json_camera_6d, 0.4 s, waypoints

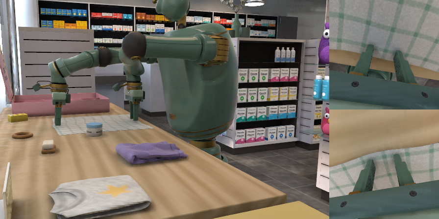R -427 48 1312, -7 99 11, -35 -13 93, 35. L -132 32 1425, -1 99 15, -38 -15 91, 38. Base. Camera 267, 1 -99 -15
{"right": {"position": [-0.427, 0.048, 1.312], "rotation": [-0.932, -0.028, -0.361, -0.354, -0.134, 0.925], "gripper": 0.035}, "left": {"position": [-0.132, 0.032, 1.425], "rotation": [-0.926, 0.049, -0.376, -0.379, -0.146, 0.914], "gripper": 0.038}, "base": [0.000, 0.000, 0.000]}

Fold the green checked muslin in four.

{"right": {"position": [-0.428, 0.053, 1.312], "rotation": [-0.932, -0.030, -0.361, -0.355, -0.134, 0.925], "gripper": 0.035}, "left": {"position": [-0.132, 0.038, 1.426], "rotation": [-0.925, 0.049, -0.376, -0.379, -0.146, 0.914], "gripper": 0.038}, "base": [0.000, 0.000, 0.000]}
